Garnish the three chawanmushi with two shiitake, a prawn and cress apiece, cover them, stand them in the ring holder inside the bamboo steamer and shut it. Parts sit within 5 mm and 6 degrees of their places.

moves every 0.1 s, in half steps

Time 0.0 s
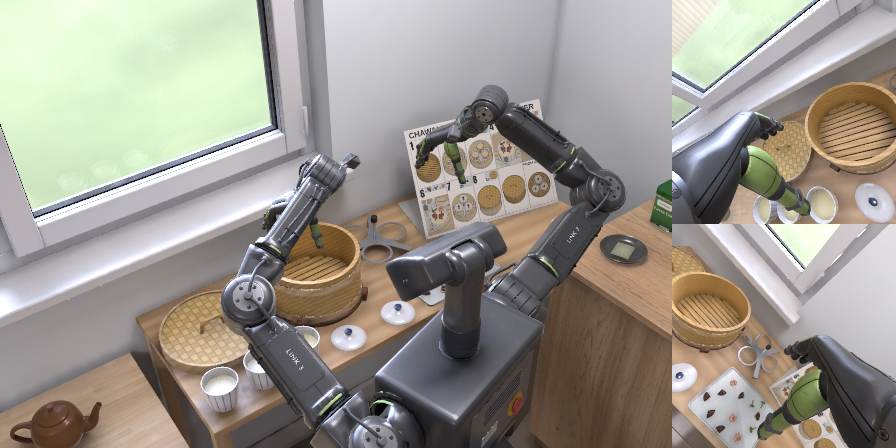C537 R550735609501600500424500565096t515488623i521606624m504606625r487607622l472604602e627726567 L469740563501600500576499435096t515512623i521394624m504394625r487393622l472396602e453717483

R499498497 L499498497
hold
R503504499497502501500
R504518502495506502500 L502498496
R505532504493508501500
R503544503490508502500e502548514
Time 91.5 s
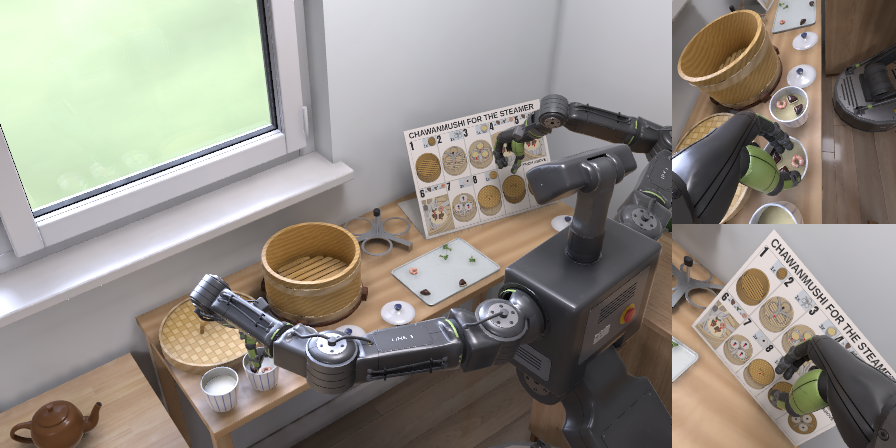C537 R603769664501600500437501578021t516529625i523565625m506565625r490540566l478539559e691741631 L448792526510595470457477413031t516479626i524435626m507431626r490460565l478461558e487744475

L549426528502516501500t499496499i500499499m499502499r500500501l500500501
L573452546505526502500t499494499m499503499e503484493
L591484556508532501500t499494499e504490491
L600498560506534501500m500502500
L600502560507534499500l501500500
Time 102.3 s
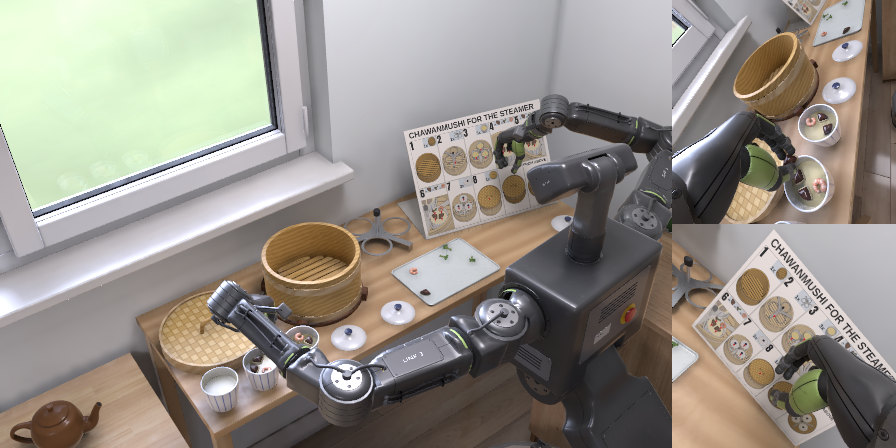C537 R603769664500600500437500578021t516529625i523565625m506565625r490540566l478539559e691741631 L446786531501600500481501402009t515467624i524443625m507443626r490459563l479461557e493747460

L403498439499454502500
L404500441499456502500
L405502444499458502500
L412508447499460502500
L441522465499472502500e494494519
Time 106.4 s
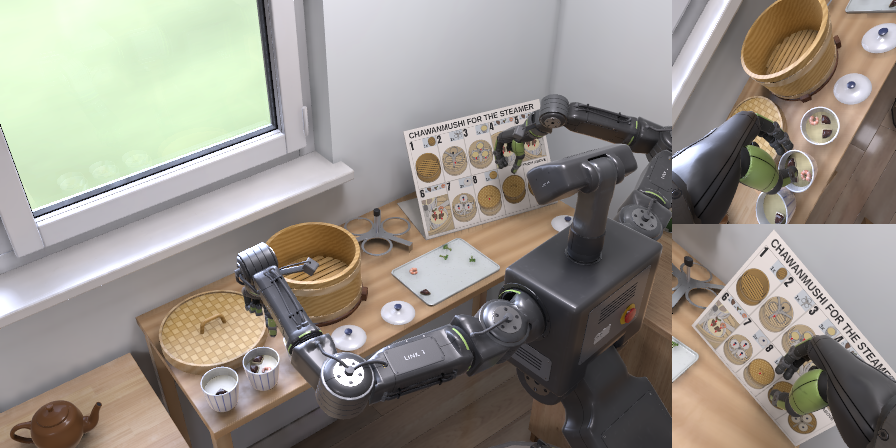C537 R603769664500600500437500578021t516529625i523565625m506565625r490540566l478539559e691741631 L457777534501597475512475404022t515472624i524435625m507434626r490459566l478461559e493744461

L600502571510510498500
L600502569509510500500
L600502569509510500500e493484521
L600500569510510498500
L600500569510510498500
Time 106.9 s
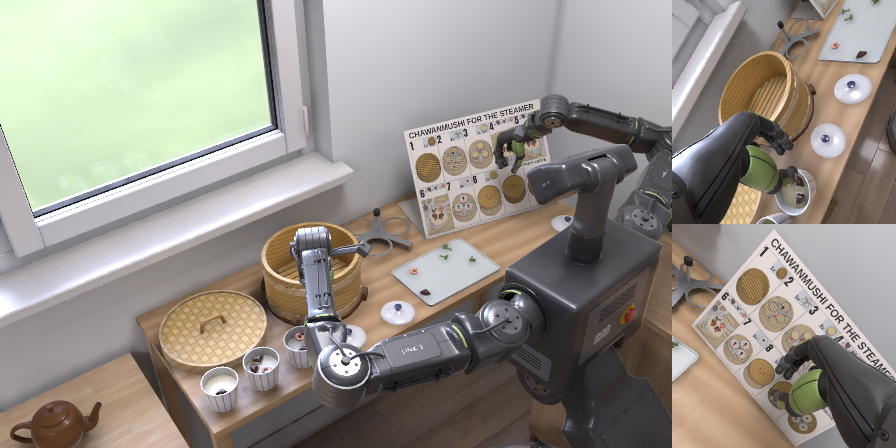C537 R603769664500600500437501578021t516529625i523565625m506565625r490540566l478539559e691741631 L484778554499599483502483401022t515472624i524435625m507434626r490459566l478461559e491741465

L600502569510510498500
L599502569510510498500
L599502569509510500500
L599500569509510500500e489472574
L599500569510510498500e492470580
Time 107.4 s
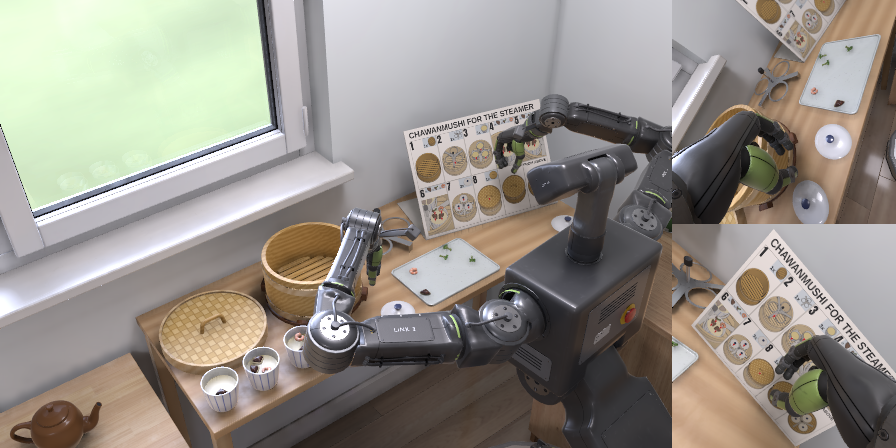C537 R603769664500600500437500578021t516529625i523565625m506565625r490540566l478539559e691741631 L511779574498600491493491401022t515472624i524435625m507434626r490459566l478461559e487736482

L599504569510510498500e495478588
L594518564510508498500e501486590
L589538560508508497500
L574562551507508499500
L551588534507506499500
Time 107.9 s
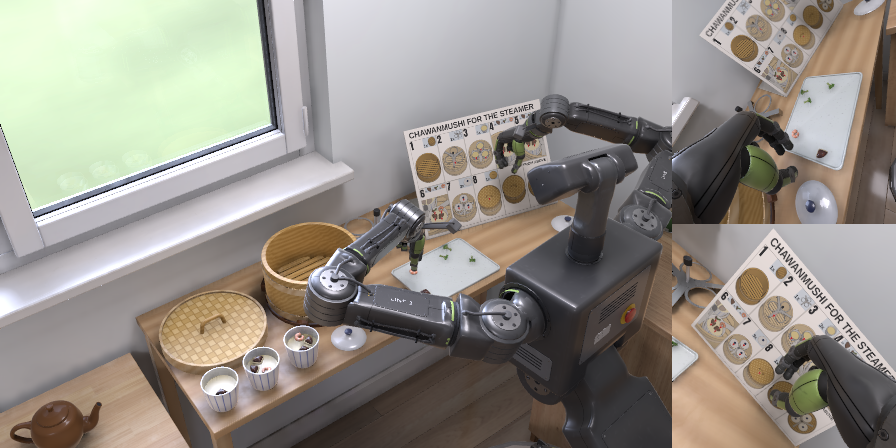C537 R603769664500600500437501578021t516529625i523565625m506565625r490540566l478539559e691741631 L536787592499600498484498401022t515472624i524435625m507434626r490459566l478461559e487734507

L528592517
L511576505e497538521
L501548498
L499518497
hold
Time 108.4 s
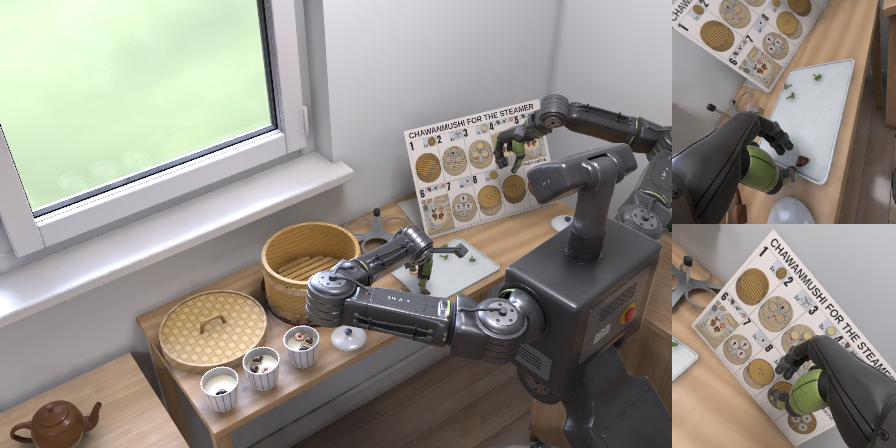C537 R603769664500600500437500578021t516529625i523565625m506565625r490540566l478539559e691741631 L540805595500600500483499401022t515472624i524435625m507434626r490459566l478461559e487742513

hold
L505514498
L511530496503498499500
L508534497
L503530497500498500500t500494500i500505500m500506499
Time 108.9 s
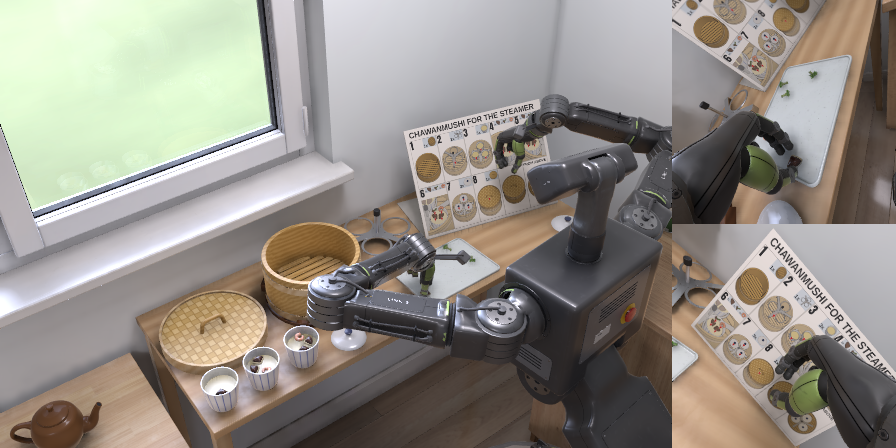C537 R603769664500600500437501578021t516529625i523565625m506565625r490540566l478539559e691741631 L542810595500600501484501401022t515472624i524435625m507434626r490459566l478461559e487746515

L500516496
L499504497i500505500m500506500
Lt500494500i500505500m499505500
Lt500494499i500505500m500505500
Lt500493499i499505500m500506500
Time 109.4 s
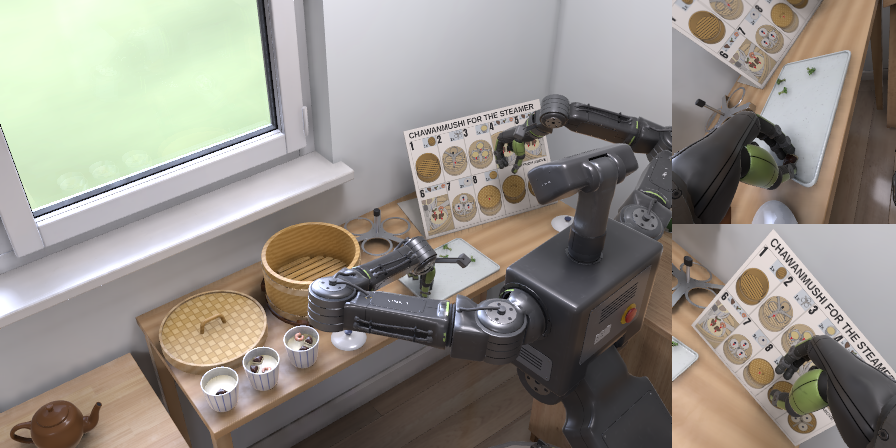C537 R603769664500600500437500578021t516529625i523565625m506565625r490540566l478539559e691741631 L542812595500600500485500401010t515467625i524443626m506442626r490459566l478461559e487747515

L499504497t500498499m500500499
Lt501494498i499501499m499502498r500500499
Lr500500498l501500498
Lm500502499
Lr500500498
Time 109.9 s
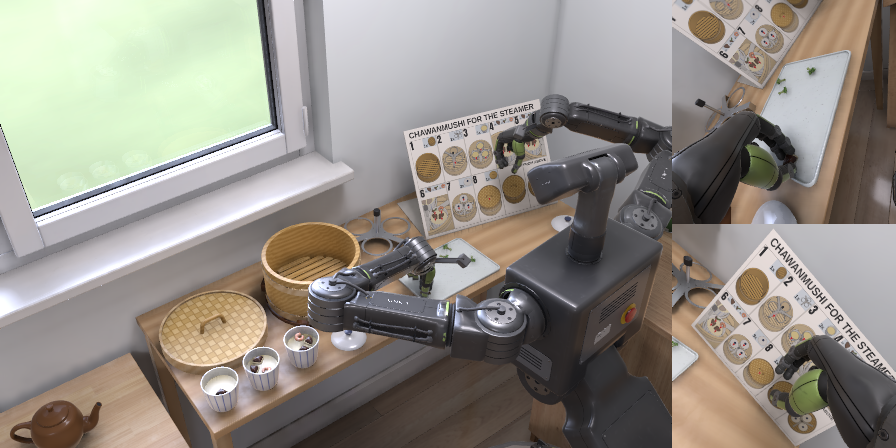C537 R603769664500600500437500578021t516529625i523565625m506565625r490540566l478539559e691741631 L542812595500600500485500401009t515467625i524443625m506442625r490459564l479461558e487747515

L499500497
L499498497
L499496497
L501490498
L501470498t500496499r500500499l500499499
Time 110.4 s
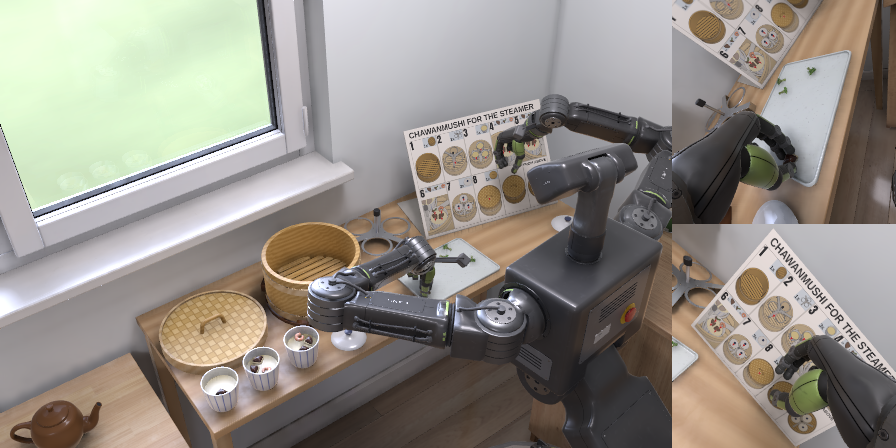C537 R603769664500600500437501578021t516529625i523565625m506565625r490540566l478539559e691741631 L542811595500600500485500401009t515466624i524443625m506442625r490459563l479461557e487747515

L498446495500498500500
L486420487500494500500e500448476
L472404479500488500500e499442458
L451412463500478500500e496458435
L432432447500466500500e496474417
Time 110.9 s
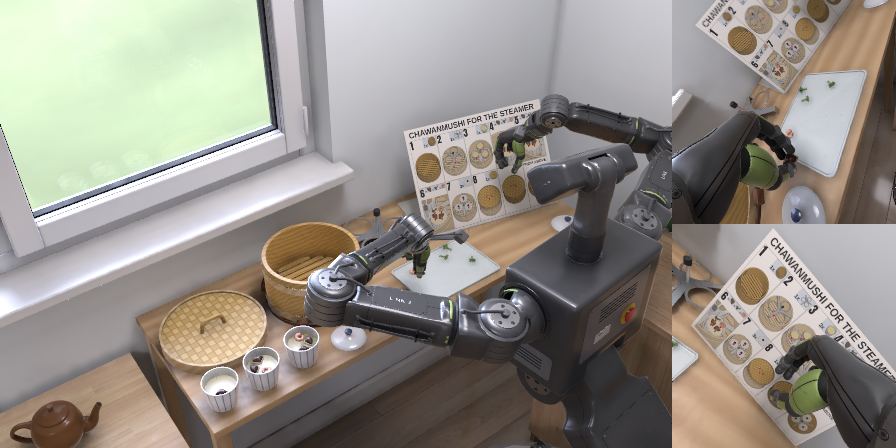C537 R603769664500600500437501578021t516529625i523565625m506565625r490540566l478539559e691741631 L535791590500600500495500400009t515466624i524443625m506442625r490459562l479460556e486736505

L415458435500460500500e497494404
L408482432500456500500e501510402
L406496431500454500500e506516404
L405500429499454502500
L405498429497454501500
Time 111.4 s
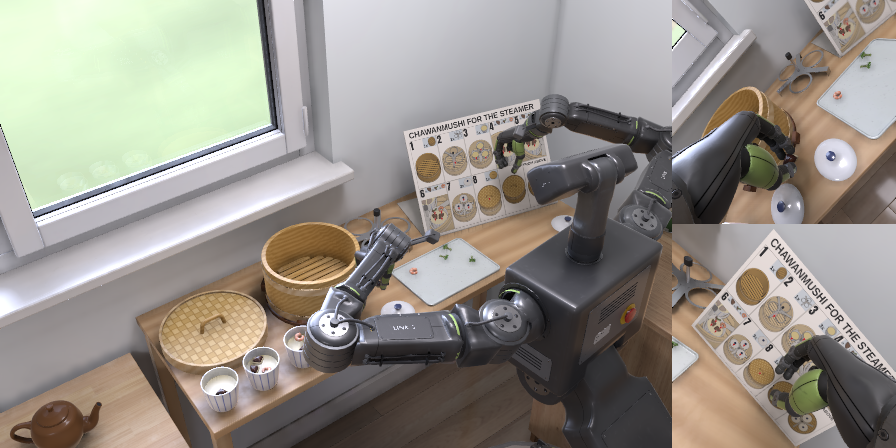C537 R603769664500600500437500578021t516529625i523565625m506565625r490540566l478539559e691741631 L511785572500600501536501407009t515466624i524443625m506442625r490459562l479460556e487738478

L405500429498456499500
L404500430500456500500
L404500430499454502500
L406500431499454502500
L406500431499454502500
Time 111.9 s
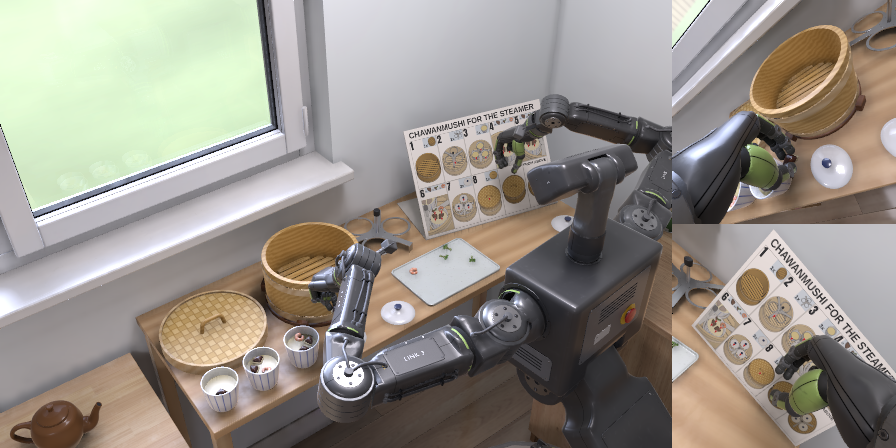C537 R603769664500600500437500578021t516529625i523565625m506565625r490540566l478539559e691741631 L484786552500600501572501430009t515466624i524443625m506442625r490459562l479460556e494746459

L406498431499454502500
L406498431498456499500
L406500431498456499500
L406500431499454502500
L406498431499454502500
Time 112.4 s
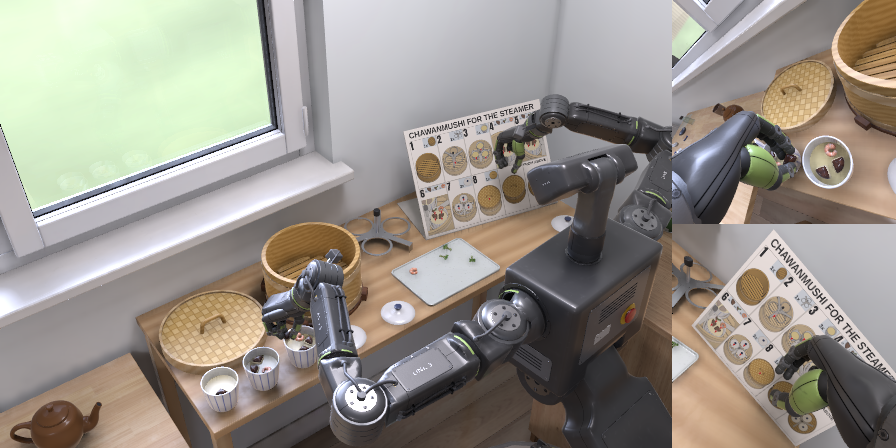C537 R603769664500600500437500578021t516529625i523565625m506565625r490540566l478539559e691741631 L458786533500600500594500467009t515466624i524443625m506442625r490459562l479460556e498749451

L406498431499456502500
L406498431499456502500
L408500432499454502500
L409502435499454502500
L413508439499458502500
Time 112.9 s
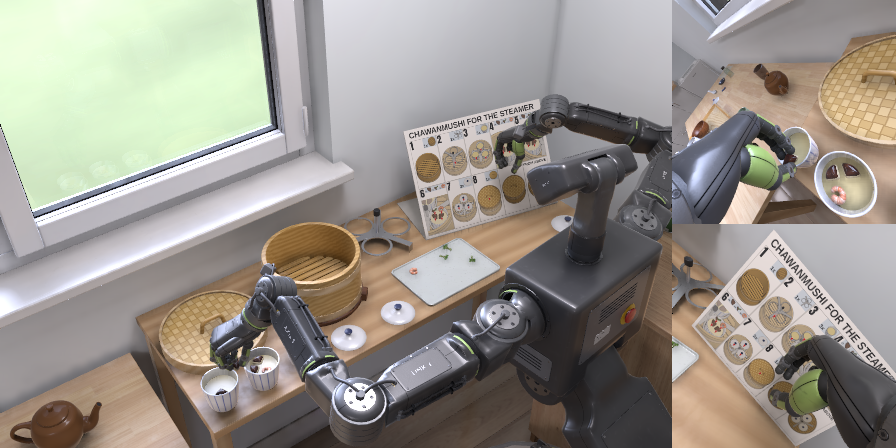C537 R603769664500600500437500578021t516529625i523565625m506565625r490540566l478539559e691741631 L432786514500600500599500510009t515466624i524443625m506442625r490459562l479460556e498749452

L442524458499472502500
L471534481499486502500
L492524494
L500506500
hold
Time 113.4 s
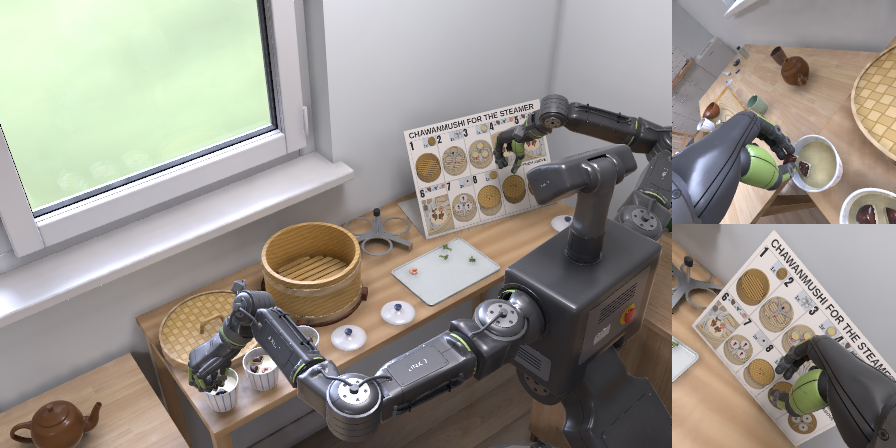C537 R603769664500600500437500578021t516529625i523565625m506565625r490540566l478539559e691741631 L423792507500600499597500524009t515466624i524443625m506442625r490459562l479460556e496750454

hold
hold
hold
L503498503
Re501500498 Le500492500
L504498502
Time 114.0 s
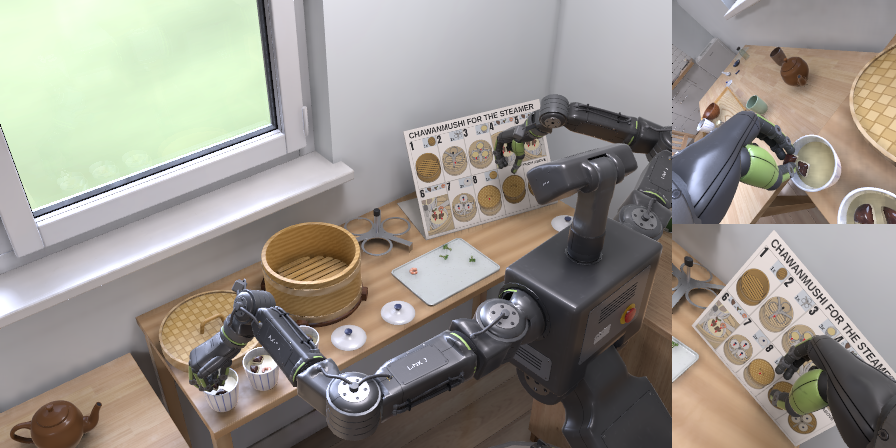C537 R603769664501600500437500578021t516529625i523565625m506565625r490540566l478539559e691741631 L423792508500600499597500524009t515466624i524443625m506442625r490459562l479460556e496749454

hold
hold
hold
L507500519
L515506535502502501500
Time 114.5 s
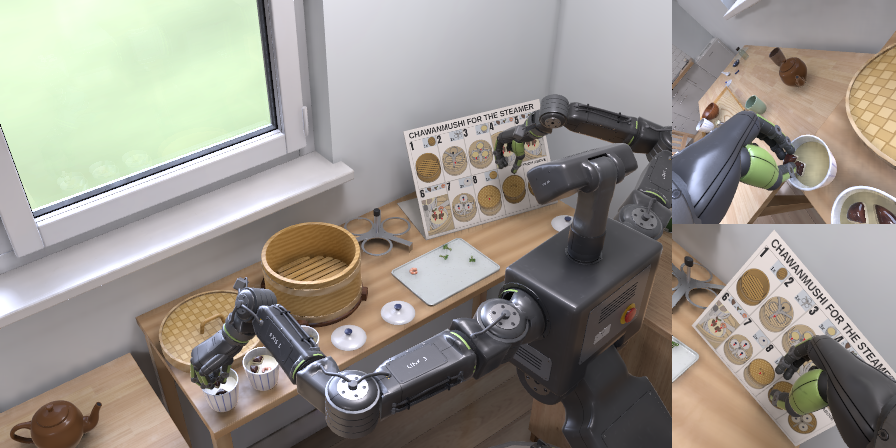C537 R603769663500600500437500578021t516529625i523565625m506565625r490540566l478539559e691741631 L425793511500600500597500523009t515466624i524443625m506442625r490459562l479460556e496748455

L515514540502504501500
L512518532501504498500
L510520518496502494500
L505518504492500488500
L502512501490500482500
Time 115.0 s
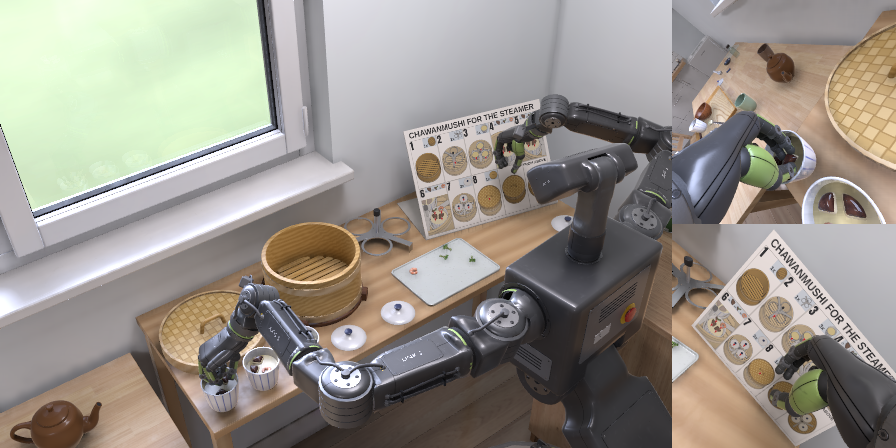C537 R603769664500600500437500578021t516529625i523565625m506565625r490540566l478539559e691741631 L427798516506600497597495522009t515466624i524443625m506442625r490459562l479460556e493748459

L503504499488500479500
L503498499487500476500e485482539
L504498502488500479500
hold
L503498499497500497500
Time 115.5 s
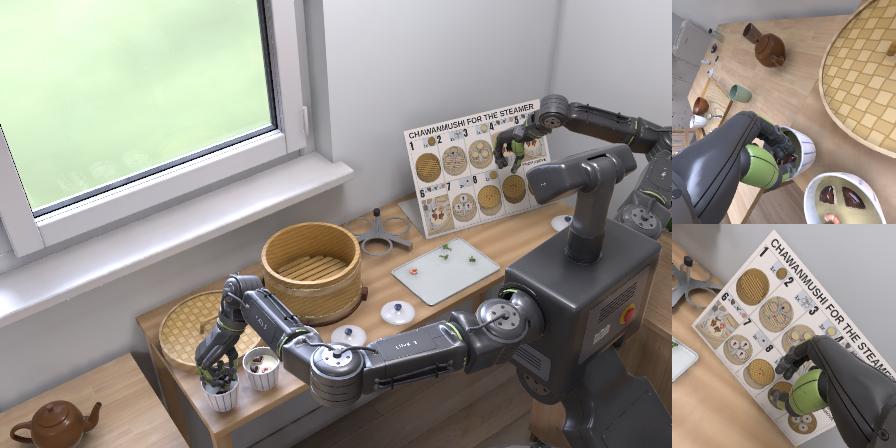C537 R603769664501600500437501578021t516529625i523565625m506565625r490540566l478539559e691741631 L428799516522597487596481523009t515466624i524442625m506442625r490459562l479460556e490745468

Lt500499500i500501500m500501500
L501496498t500501500i500499500m500499500
Lt500502500i500498500m500498500
L501494498
L501474498i500499500m500499500
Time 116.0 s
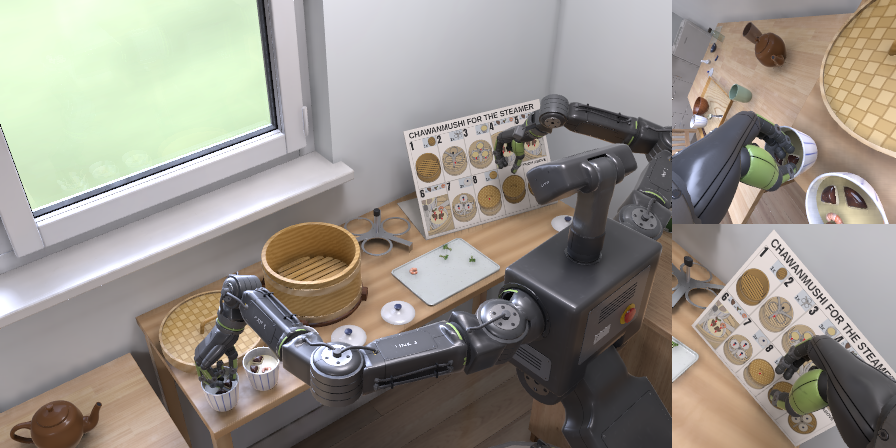C537 R603769664500600500437501578021t516529625i523565625m506565625r490540566l478539559e691741631 L428798516523597487595481523012t515467624i524441626m506440626r490459562l479460556e490745468

L502448501
L508418506t500499500i500499500r500500501l500500501
L518400513r500500502l500500502
L537402530501500503500
L556416545502500505500t500506500i500494500m500494500r500500502
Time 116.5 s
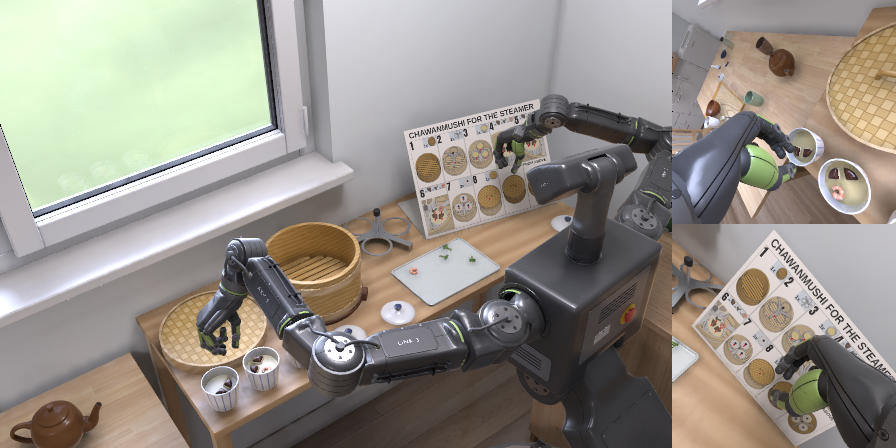C537 R603769664501600500437501578021t516529625i523565625m506565625r490540566l478539559e691741631 L433775521521597488596482523012t515467624i524439626m506440626r490459564l479460558e489740470

L573444561502502505500t500508500i500492500m500492500l500501501e500474515
L584470571503502503500
L590488573503500503500r500500501
L589498575503500503500
L591502576503502503500e493480545
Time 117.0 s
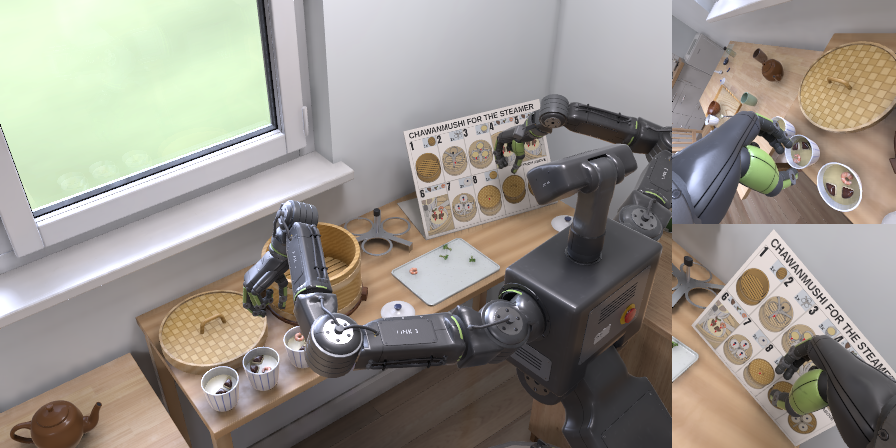C537 R603769664500600500437501578021t516529625i523565625m506565625r490540566l478539559e691741632 L456769541516598490597487521028t515474624i524432626m506432626r490459566l478461559e488735476

L591502576503502503500e495474550
L591500576503500503500e501458557
L589500575503500503500e510438561
L589500575505502504500e520426568
L590500573505502504500e522438573
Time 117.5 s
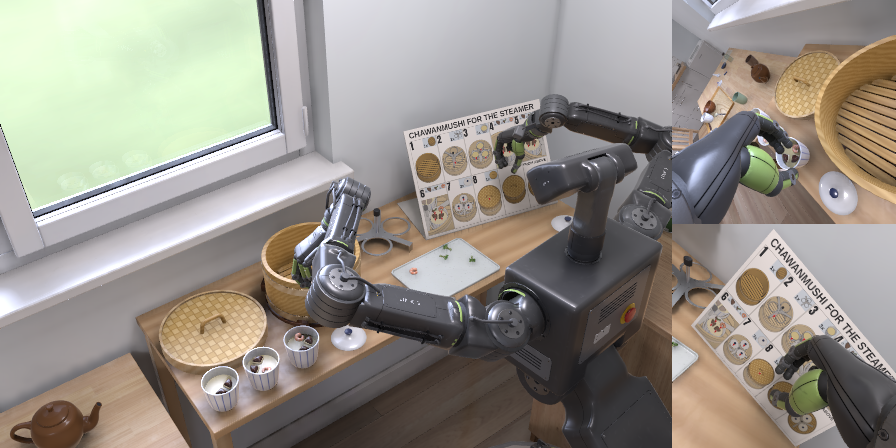C537 R603769664500600500437501578021t516529625i523565625m506565625r490540566l478539559e691741632 L480770562511599493598491519028t515474624i524432626m506432626r490459566l478461559e490721492

L590498573503500503500e522456582
L588500573503500503500e530454588
L587500574505502504500e539458590
L588498573505502504500e540470591
L588500573505500504500e542484591
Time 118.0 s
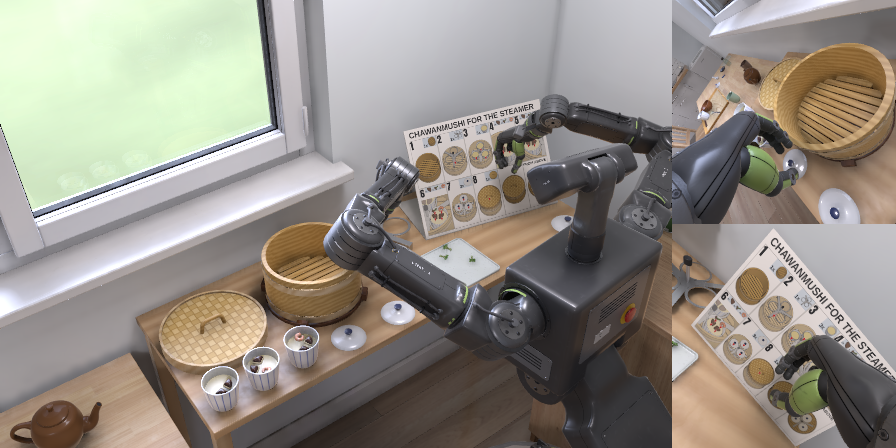C537 R603769664500600500437501578021t516529625i523565625m506565625r490540566l478539559e691741631 L505770584506600496598495519028t515474624i524432626m506432626r490459566l478461559e499710517

L590500573e556476591
L588502573503502503500e568472588
L586502572505502504500e570484584
L584516571505502504500e565506584
L578536566505502504500e560524582
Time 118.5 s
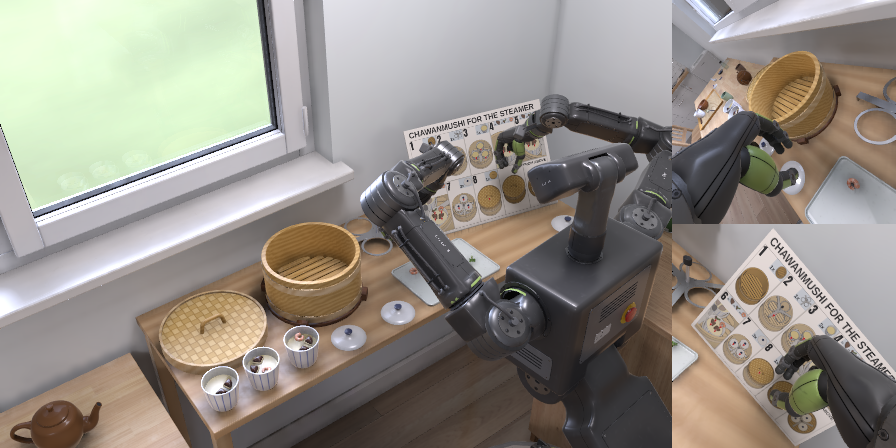C537 R603769664500600500437501578021t516529625i523565625m506565625r490540566l478539559e691741631 L529774605501600498598499518028t515474624i524432626m506432626r490459566l478461559e517706542

L562564552e549536572
L544586538504500502500e529554561
L526600520e502578549
L510604507e482592536
L503584499e483576523
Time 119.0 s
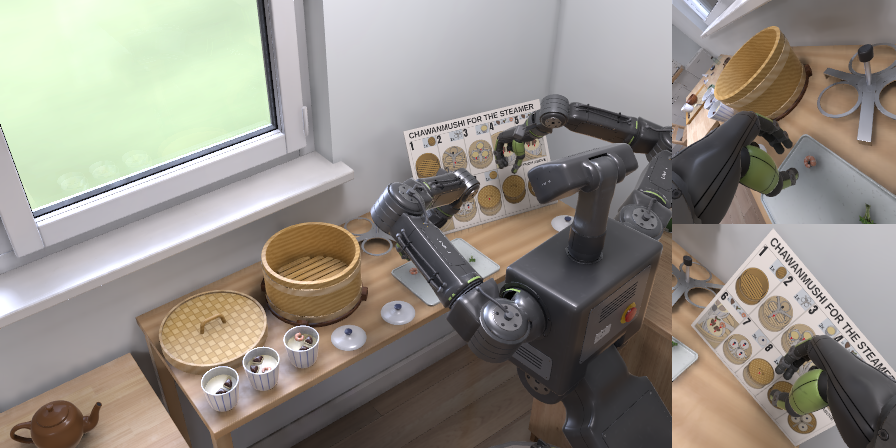C537 R603769664500600500437501578021t516529625i523565625m506565625r490540566l478539559e691741632 L538799612500600499598500518028t515474624i524432626m506432626r490459566l478461559e522724557

L501558498e490552513
L502528496502502501500e493530506
Le497510501
L499498497
hold
hold
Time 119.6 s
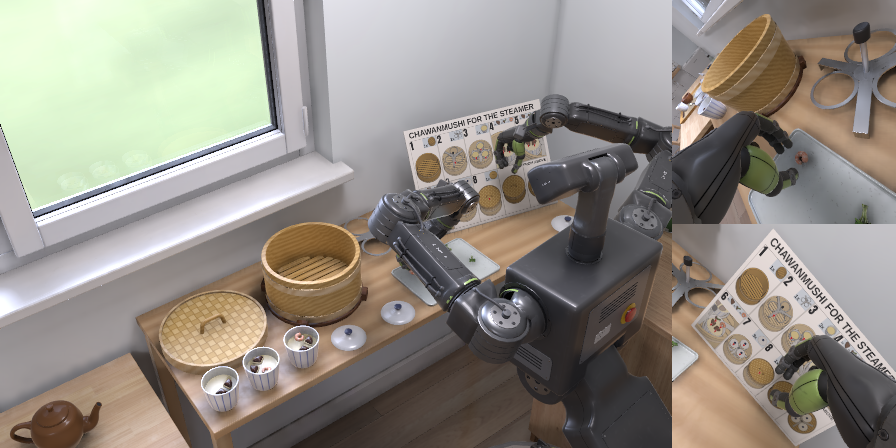C537 R603769664500600500437500578021t516529625i523565625m506565625r490540566l478539559e691741632 L538805612500600500599500517028t515474624i524432626m506432626r490459566l478461559e520731559

hold
L498498495
hold
L498498495
hold
hold
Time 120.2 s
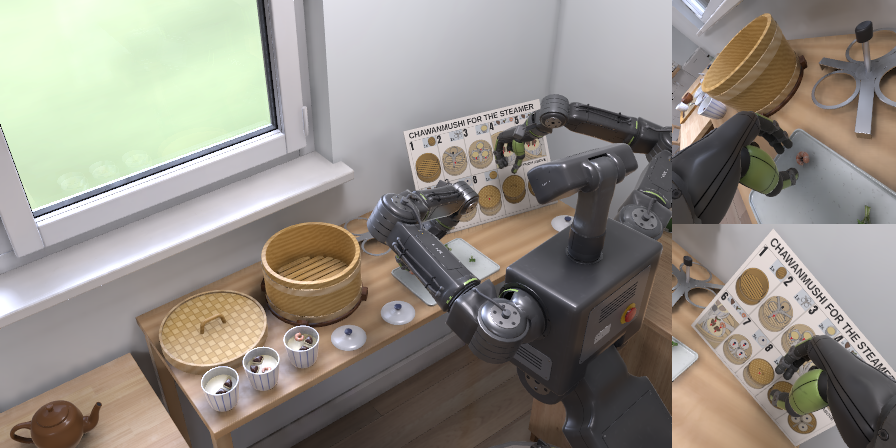C537 R603769664500600500437500578021t516529625i523565625m506565625r490540566l478539559e691741632 L537805612500600500599500517028t515474624i524432626m506432626r490459566l478461559e520731559

hold
L497512507
L493528515500502500500e503534512
L495534511e496546509
L498530504t500494500i500506500m500506500
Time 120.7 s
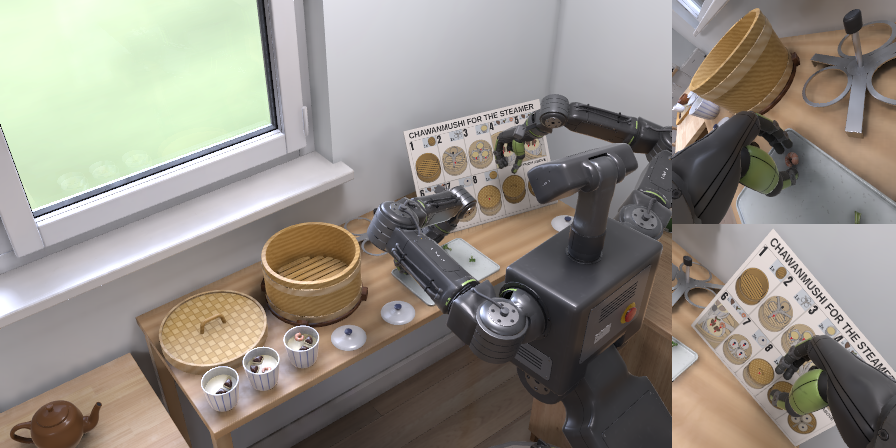C537 R603769664500600500437501578021t516529625i523565625m506565625r490540566l478539559e691741632 L536811614500600500599500516028t515474624i524432626m506432626r490459566l478461559e520737560

L498516499500500500500
Li500506500m500506500
Lt501494500i500506500m500506500
Lt500499500i500506500m500501500
Li500506499m500500499
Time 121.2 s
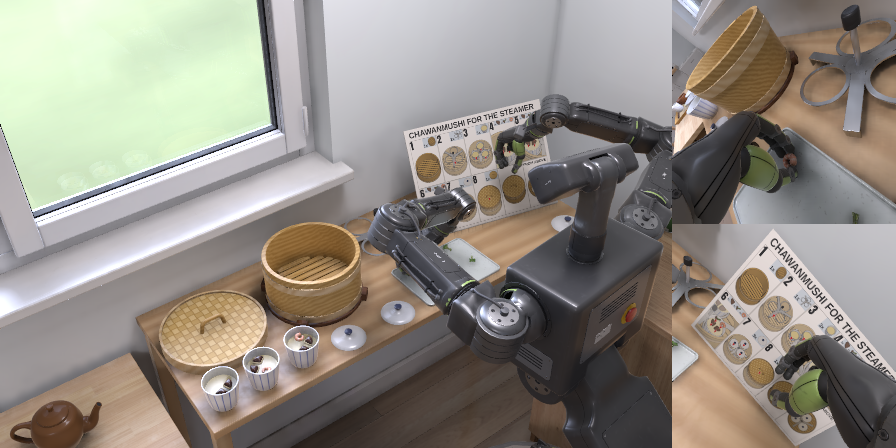C537 R603769664500600500437500578021t516529625i523565625m506565625r490540566l478539559e691741632 L536812615500600500599500516018t514472625i524441626m506438626r490459566l478461559e519738560

Lt501496499i499501499m500502499
Lr500500499
hold
L500502496l501500499
L500500496
